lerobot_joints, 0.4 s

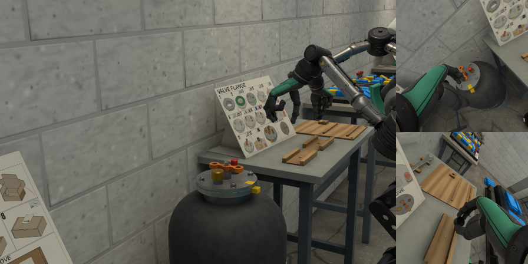R joints 121 26 -119 98 -86 104 -26, 479 -164 119, 0 0 -100, 0 -100 0, 20, tips 15 29 124, 24 63 126, 6 64 125, -10 42 56, -22 42 51. L joints 135 114 -96 137 81 -90 31, 339 399 232, 0 -1 -100, -99 -17 1, 44, tips 15 -17 125, 24 -76 125, 6 -77 125, -10 -40 66, -22 -39 60. Torso joints 251. Base. Camera -337 1650 567, 61 -75 -26, -78 -62 -3
{"right_j1.pos": 121.2, "right_j2.pos": 25.9, "right_j3.pos": -118.9, "right_j4.pos": 98.2, "right_j5.pos": -85.7, "right_j6.pos": 104.3, "right_j7.pos": -25.9, "right_grip.pos": 21, "right_thumb_x.pos": 14.7, "right_thumb_y.pos": 28.5, "right_thumb_z.pos": 124.1, "right_index_x.pos": 23.9, "right_index_y.pos": 63.2, "right_index_z.pos": 125.5, "right_middle_x.pos": 5.7, "right_middle_y.pos": 64.4, "right_middle_z.pos": 124.6, "right_ring_x.pos": -10.3, "right_ring_y.pos": 41.9, "right_ring_z.pos": 56.1, "right_little_x.pos": -21.8, "right_little_y.pos": 41.7, "right_little_z.pos": 51.2, "left_j1.pos": 135.4, "left_j2.pos": 113.8, "left_j3.pos": -96.2, "left_j4.pos": 137.0, "left_j5.pos": 81.4, "left_j6.pos": -90.2, "left_j7.pos": 31.5, "left_grip.pos": 46, "left_thumb_x.pos": 15.1, "left_thumb_y.pos": -17.2, "left_thumb_z.pos": 124.5, "left_index_x.pos": 23.8, "left_index_y.pos": -76.1, "left_index_z.pos": 125.4, "left_middle_x.pos": 6.4, "left_middle_y.pos": -76.7, "left_middle_z.pos": 125.4, "left_ring_x.pos": -9.6, "left_ring_y.pos": -40.4, "left_ring_z.pos": 66.4, "left_little_x.pos": -21.7, "left_little_y.pos": -39.5, "left_little_z.pos": 59.6, "t1.pos": 251.2, "forward.pos": 0.0, "left.pos": 0.0, "turn_left.pos": 0.0}

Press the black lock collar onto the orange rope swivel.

{"right_j1.pos": 121.3, "right_j2.pos": 25.7, "right_j3.pos": -118.8, "right_j4.pos": 98.2, "right_j5.pos": -85.6, "right_j6.pos": 104.4, "right_j7.pos": -25.8, "right_grip.pos": 6, "right_thumb_x.pos": 16.6, "right_thumb_y.pos": 44.8, "right_thumb_z.pos": 119.3, "right_index_x.pos": 22.3, "right_index_y.pos": 54.8, "right_index_z.pos": 122.8, "right_middle_x.pos": 5.6, "right_middle_y.pos": 57.4, "right_middle_z.pos": 121.8, "right_ring_x.pos": -10.1, "right_ring_y.pos": 41.6, "right_ring_z.pos": 56.4, "right_little_x.pos": -21.5, "right_little_y.pos": 41.7, "right_little_z.pos": 51.2, "left_j1.pos": 135.4, "left_j2.pos": 114.1, "left_j3.pos": -96.1, "left_j4.pos": 137.0, "left_j5.pos": 81.4, "left_j6.pos": -90.1, "left_j7.pos": 31.2, "left_grip.pos": 46, "left_thumb_x.pos": 15.1, "left_thumb_y.pos": -17.3, "left_thumb_z.pos": 124.5, "left_index_x.pos": 23.8, "left_index_y.pos": -76.1, "left_index_z.pos": 125.4, "left_middle_x.pos": 6.4, "left_middle_y.pos": -76.7, "left_middle_z.pos": 125.4, "left_ring_x.pos": -9.6, "left_ring_y.pos": -40.4, "left_ring_z.pos": 66.5, "left_little_x.pos": -21.3, "left_little_y.pos": -39.5, "left_little_z.pos": 58.9, "t1.pos": 251.2, "forward.pos": 4.9, "left.pos": 107.7, "turn_left.pos": 4.2}
